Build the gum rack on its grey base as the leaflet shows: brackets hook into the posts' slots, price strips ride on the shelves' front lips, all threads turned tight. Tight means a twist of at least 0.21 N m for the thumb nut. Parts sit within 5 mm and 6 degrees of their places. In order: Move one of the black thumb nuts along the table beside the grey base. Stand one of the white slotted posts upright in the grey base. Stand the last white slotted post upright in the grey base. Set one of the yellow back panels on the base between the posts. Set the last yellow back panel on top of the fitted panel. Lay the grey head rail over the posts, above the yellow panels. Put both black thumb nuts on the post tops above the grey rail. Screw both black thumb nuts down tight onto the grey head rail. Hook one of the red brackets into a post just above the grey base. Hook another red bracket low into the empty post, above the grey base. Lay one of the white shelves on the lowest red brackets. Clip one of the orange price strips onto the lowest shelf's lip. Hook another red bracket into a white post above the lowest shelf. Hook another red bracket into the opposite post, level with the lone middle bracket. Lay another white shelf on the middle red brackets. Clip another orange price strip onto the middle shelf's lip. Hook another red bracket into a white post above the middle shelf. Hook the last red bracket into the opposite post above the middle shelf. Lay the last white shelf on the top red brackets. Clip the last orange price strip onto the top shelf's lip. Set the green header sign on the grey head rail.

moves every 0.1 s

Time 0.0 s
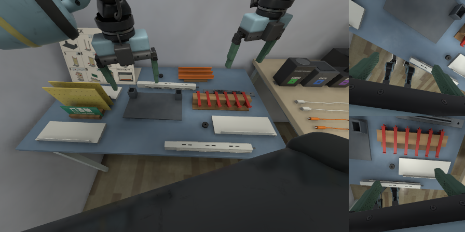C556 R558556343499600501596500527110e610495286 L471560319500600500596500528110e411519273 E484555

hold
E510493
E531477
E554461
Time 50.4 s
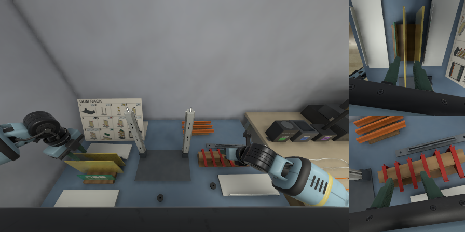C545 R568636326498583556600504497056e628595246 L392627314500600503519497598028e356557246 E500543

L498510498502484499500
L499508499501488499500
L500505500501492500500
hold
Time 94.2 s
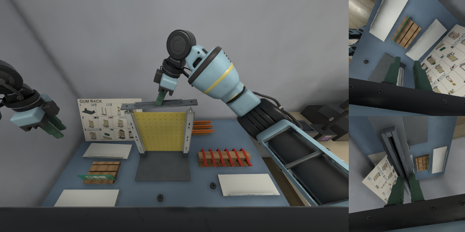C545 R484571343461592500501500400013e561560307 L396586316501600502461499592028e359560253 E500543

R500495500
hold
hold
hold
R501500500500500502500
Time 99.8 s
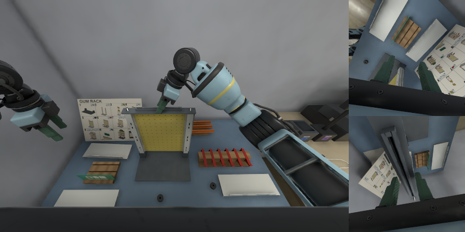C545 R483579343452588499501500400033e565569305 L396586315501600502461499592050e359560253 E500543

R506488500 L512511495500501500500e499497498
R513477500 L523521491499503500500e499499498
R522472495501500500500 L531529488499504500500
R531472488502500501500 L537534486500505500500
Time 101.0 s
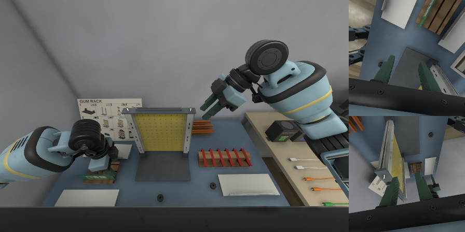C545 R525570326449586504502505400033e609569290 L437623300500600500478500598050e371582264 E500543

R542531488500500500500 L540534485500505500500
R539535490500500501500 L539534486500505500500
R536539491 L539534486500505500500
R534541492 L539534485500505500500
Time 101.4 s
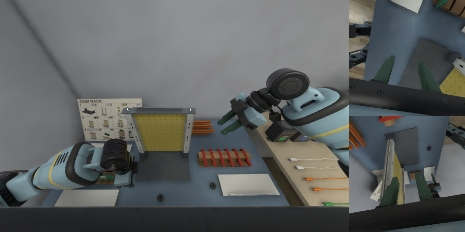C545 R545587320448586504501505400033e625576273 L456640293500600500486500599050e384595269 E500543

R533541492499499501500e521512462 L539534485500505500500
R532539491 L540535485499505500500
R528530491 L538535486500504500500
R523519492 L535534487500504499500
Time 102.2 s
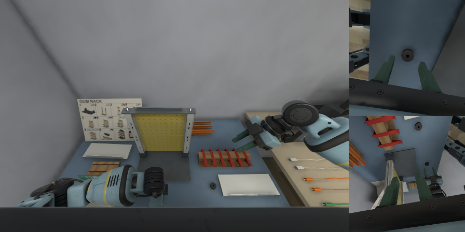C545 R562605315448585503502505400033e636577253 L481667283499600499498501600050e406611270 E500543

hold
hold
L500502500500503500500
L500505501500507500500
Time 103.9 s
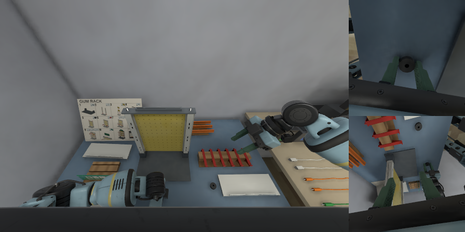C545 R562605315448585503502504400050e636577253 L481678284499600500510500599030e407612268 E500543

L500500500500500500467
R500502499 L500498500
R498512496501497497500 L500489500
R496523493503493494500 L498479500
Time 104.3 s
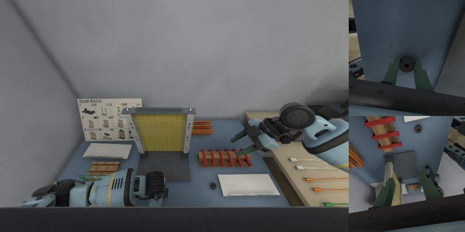C545 R562608314450587502506506400050e635577253 L481674284499600500510500599029e407612269 E500543

R493531490505490492500 L488475501
R492536488506488490500 L477477503500501501500
R491537487506487490500 L465480504
R491537488505487490500 L456481505500502501500
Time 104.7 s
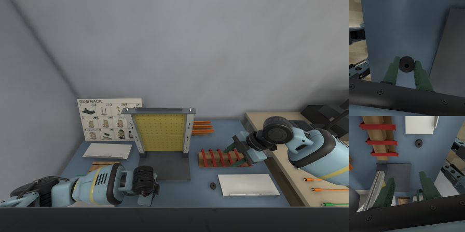C545 R558624309463593502525512404050e633582253 L469665285499600500511500599029e397606269 E500543

R491537487504487490500 L452481505500502501500
R492537487504487489500 L452480505500502502500
R492537488504486489500 L453479506500502502500
R492538488503486490500 L453479506500502502500
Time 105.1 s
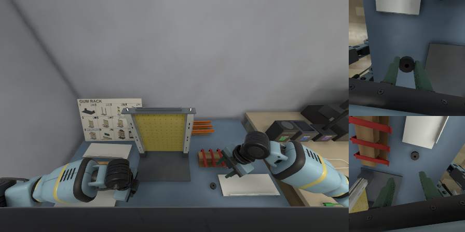C545 R555641304478598501546511412050e628590255 L449656287497600501515500599029e380594264 E500543

R493538488502486490500 L452480506500502501500
R494537489502486490500 L452480506500502501500
R495537491502487490500 L452481505500502501500
R496536492501487490500 L452483505500502502500
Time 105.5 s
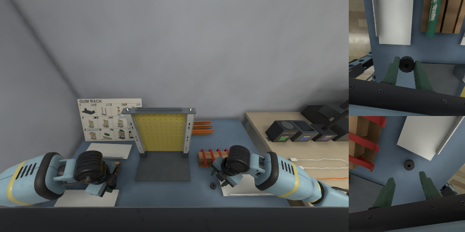C545 R552657299493600500564505423050e622598257 L428647290495600501518500598029e365579254 E500543

R497530495500489492500 L451485506500502502500
R499523498500492494500 L450486506499502501500
R500513499 L450488506500502501500
R500504499500499499500 L453489506
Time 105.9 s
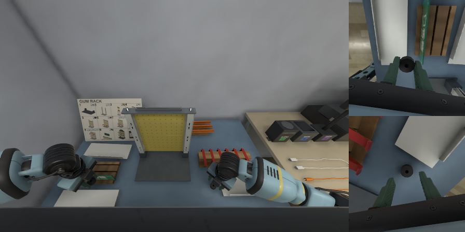C545 R552665298500600500571500430050e617602258 L409642292494600501520500598029e357565242 E500543

L460490505500501502500
L470492504
L484496502
hold
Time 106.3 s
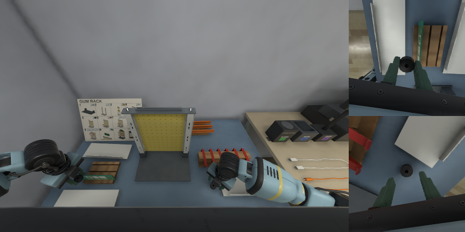C545 R552665298500600500571500430050e617602258 L395638293492600501521501598029e355557236 E500543

L500500500500501500500
hold
hold
R500507501e500499501
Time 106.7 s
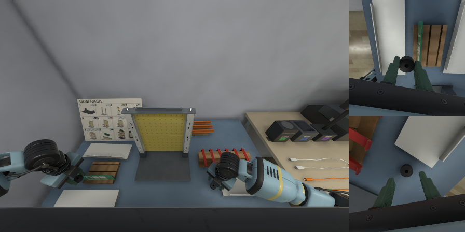C545 R552666298500600500571500430050e617602258 L395638294492600501522501598029e355557236 E500543

R500514501501501500500
R500520500
R500522499500500500500
R500518500
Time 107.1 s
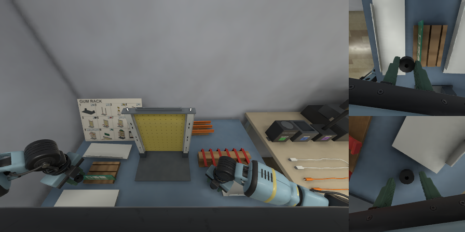C545 R552674299500600500571500430050e615604257 L395638294492600501522501598029e355558236 E500543

R500512500
R500506500
R500502500
hold
hold
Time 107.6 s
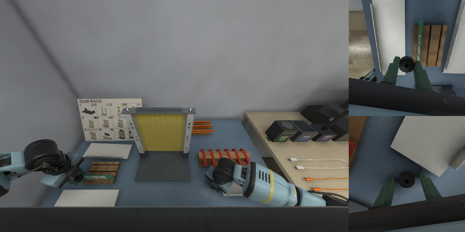C545 R552677299500600500571500430050e614605257 L395638294492600501522501598029e355558236 E500543

R500500500500500500460
R500500500500500500460
R500500500500500500460
R500500500500500500468
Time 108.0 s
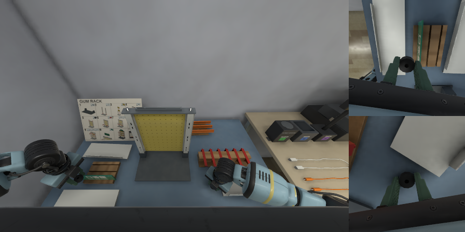C545 R552677299500600500571500430031e614605257 L395638294492600501522501598029e355558236 E500543

R500498500 L501498501500500499500
R500488500 L508487506500500496500
R499476501 L515474511500500493500
R494467501502499501500 L521463512500496491500
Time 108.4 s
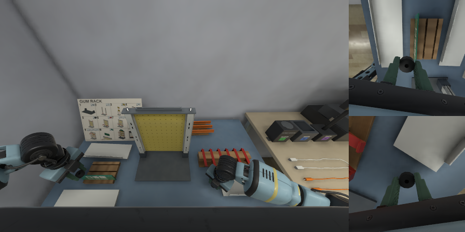C545 R551671299500600501571501430031e616604257 L399633296498600501522499598029e355557237 E500543

R487462500504498502500e504491507 L524457511499491489500
R482456501505497503500e501492511 L526455510499488488500
R478452501505496503500e497494514 L527455510498488489500
R476451502505497503500e492496517 L530457509497488490500
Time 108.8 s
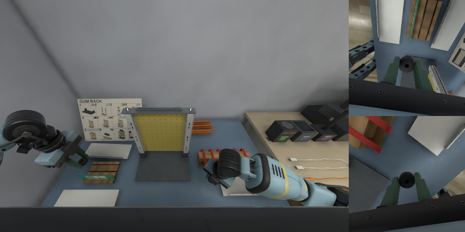C545 R543650299495600509574509434031e616601262 L412611301516599501504498600029e355555240 E500543

R477451503505497502500e488496520 L532458510497487491500
R478452503504497502500e485496523 L533460510497487492500
R478453504504497502500e482494527 L534461510496487494500
R479456505503497502500e484485532 L536462511496487495500e513503538
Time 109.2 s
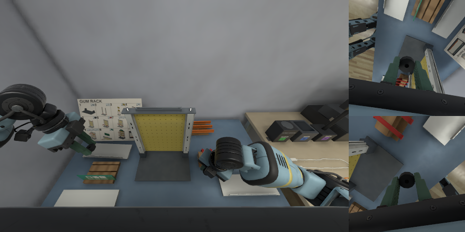C545 R533629300492598515577516438031e610598271 L426593306526597500484504599029e358558251 E500543

R482460505503495501500e488475534 L537463513496486497500e517500542
R486468504502490499500e492470530 L537465514496486498500
R489474503502485498500e494470525 L538467514495485500500
R490477504502483498500e495470522 L538468516495484501500
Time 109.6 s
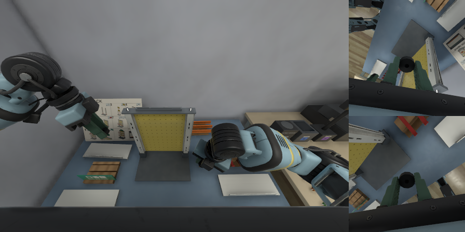C545 R527616302491598518586517452031e606587285 L443578312528596499463511592029e367557270 E500543

R490477504502482497500e494470521 L538470518496484503500
R490476505502482497500e493468520 L537471520497484504500e534474540
R490476505501482497500e494467518 L535474522497483505500e534464533
R491476505501482497500e493468515 L531477526497483506500e534462527
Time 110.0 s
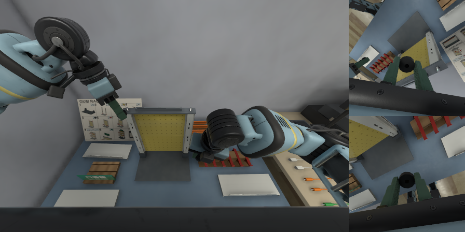C545 R523605304491598517597513478031e603573293 L458566321521598500441513579029e382546288 E500543

R491475506501482497500e492473513 L526480530497484507500e534462522
R491476507501482497500e490478511 L512490535498484507500e527469514
R491476507501482497500e491476510 L496500538499484507500e518477507
R491475508501482497500e492470509 L480509533499484508500e507488502
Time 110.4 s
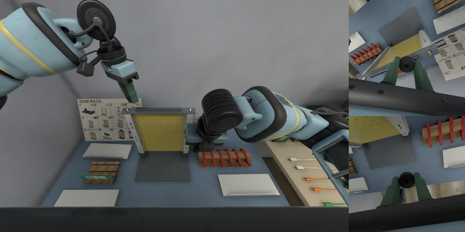C545 R519594307491598516599509506031e599562298 L461563336510600500422508562029e395533295 E500543

R491475509500482497500e491474508 L471515525499485508500
R492476510500483496500e490479507 L472517516500488507500
R493476512500483496500e491476505 L478515510500491505500
R494477513500482497500e492473503 L488509505500495503500
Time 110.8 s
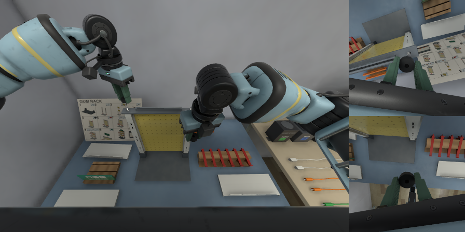C545 R516584311492599514595503532031e595551301 L451569342501600499412501548029e394533294 E500543

R495478514499482497500e492477503
R496479515499483497500e491483503
R497479518499484497500e491480502
R498477527498490497500e490475501
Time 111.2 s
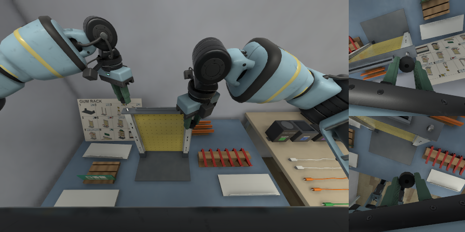C545 R514576317493599511585500552031e592541302 L450570342500600500412500548029e394533294 E500543

R500477536496498497500e486479502
R503482542495502497500e484481502
R506489546495503497500e483482502 L500501500
R507497539496503497500e484489503
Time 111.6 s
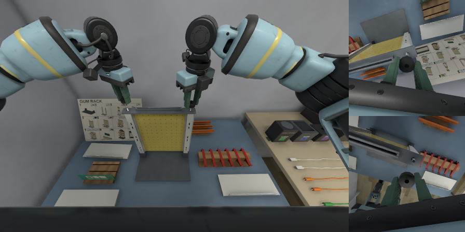C545 R515568337498600502585501552031e585532303 L450570342500600500412500548029e394533294 E500543

R506502529498502498500
R503503516499501499500
R501501506
R500501501
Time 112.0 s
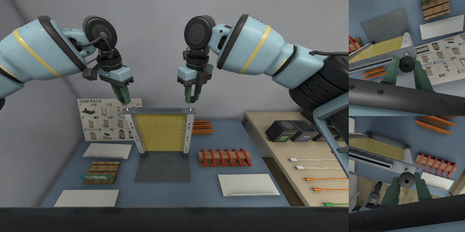C545 R517568343499600500586501551031e581532304 L450570342500600500412500548029e393533294 E500543

hold
hold
R500504500 L500505500
R500509499 L499509500
R500512499 L499512500
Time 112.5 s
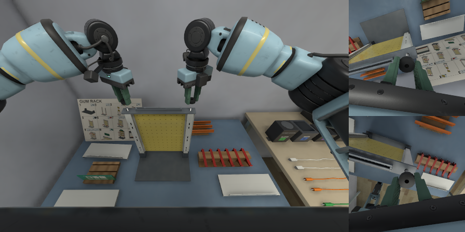C545 R517570343499600500586501551031e581533304 L450572342500600500412500548029e393534294 E500543

R500512499 L499512500
R500511499 L499510500
R500508500 L500508501
R500506500 L500506500
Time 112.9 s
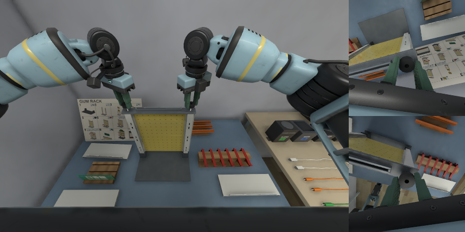C545 R516575342499600500586501551031e582535304 L450576342500600500412500548029e392536294 E500543

R500507500 L500506500
R500506500 L500506500
R500505500 L500505500
hold
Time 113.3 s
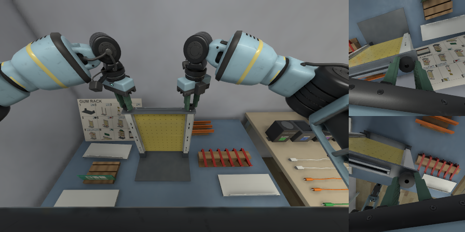C545 R516577342499600500586501551031e582537305 L450579342500600500412500548029e392537294 E500543

hold
hold
hold
R500500500500520499500 L500500500500522500500
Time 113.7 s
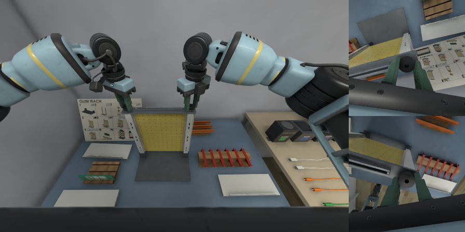C545 R516577342499600500586501551031e583537305 L450579342500600500412500548029e392538294 E500543

R500500500500540499500e500495499 L500500500500545500500
R500500500500548500500 L500499500500554500500
R500500500500548501500 L500499500500554500500
R500500500500548500500 L500499500500555500500
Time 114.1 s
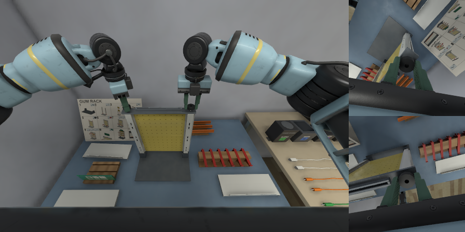C545 R516577342500600500599500488031e583536304 L450579342500600500467500594029e392539294 E500543

R500500500500548500500e500495499 L500499500500555500500
R500500500500548500500 L500499499500554500500
R501499499501549500500 L500499499500554500500
R501499499500549500500 L500499500500554500500e501499500
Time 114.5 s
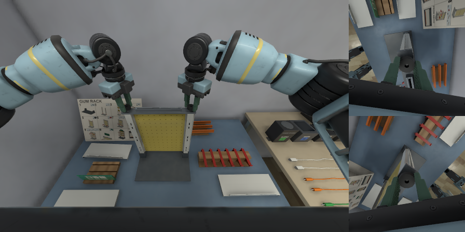C545 R516578342499600500566501425031e583535304 L450579342500600500546500589029e392540294 E500543

R500499500500548500500 L500499500499555500500
R500499500500548500500e499494499 L500499500499555500500
R500499500500545500500 L500499499500554500500
R500498500500529500500 L500499499500554500500
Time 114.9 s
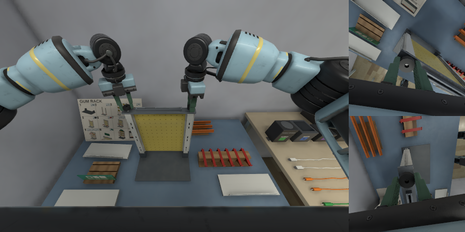C545 R517578343499600500502500400031e583533304 L450579343501600500596500527029e392541294 E500543

L500499499500555500500
R500498499500502500500 L500499499500555501500
L500499499500551501500
L500499500500532500500
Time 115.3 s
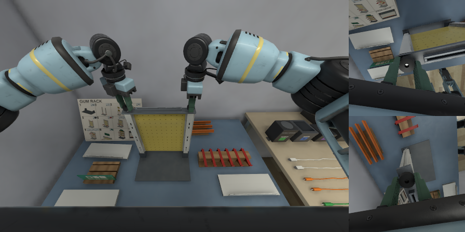C545 R516578343499600500492500400031e583533304 L450579342500600500586500450029e392542295 E500543

R500499500 L500499500
R500499500
L500499499500500501500
hold
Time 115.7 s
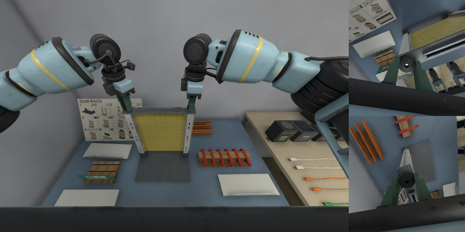C545 R517578343499600500492500400031e583533304 L450579343500600500581500441029e392543295 E500543

hold
R500498499500500500512 L500499500500500500514
hold
R500500500
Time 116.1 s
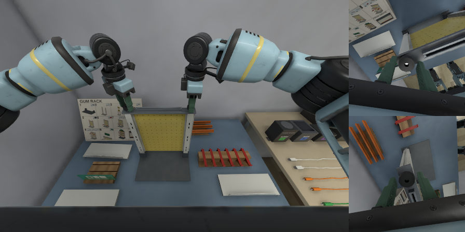C545 R516577343499600500492500400043e583533304 L450579343501600500581499441043e392542295 E500543

hold
R500501500500492500500 L500500500500492501500
R500500500500472500500 L500500500500471500500e500495500
R500500500500456500500 L500500500500454500500
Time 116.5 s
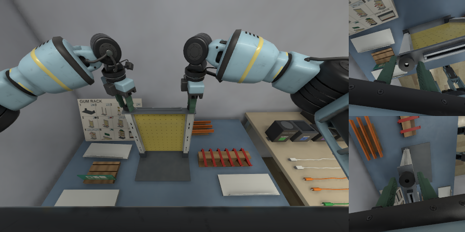C545 R517578343499600500511500401043e583533304 L450579343500600500591500458043e393542295 E500543

R500500499500450500500e500502501 L499499500500448500500
R500499499500448500500 L500500500500447500500
R500499500500449500500 L500500499500447500500
R500500500500449500500 L500499499500447500500
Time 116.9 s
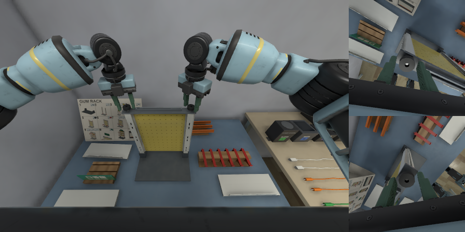C545 R516577342499600500577501436043e583535304 L450579342500600500594500535043e392541295 E500543

R500500500500449500500e499501500 L500499500500446500500
R500500500500448500500 L500500501500446500500
R500499500500448500500 L500500500500447500500
R500501500500448499500 L500501500500447500500e498496499
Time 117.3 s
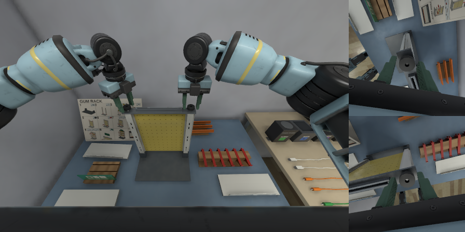C545 R517578343499600500600501508043e583536305 L450579343500600499540501592043e393540295 E500543

R500500501500449500500e500501501 L500500500501446500500
R500499500500449500500 L500499500501446500500
R500498500501449500500 L500499500500447500500
R500500500500448500500 L500500500500447499500
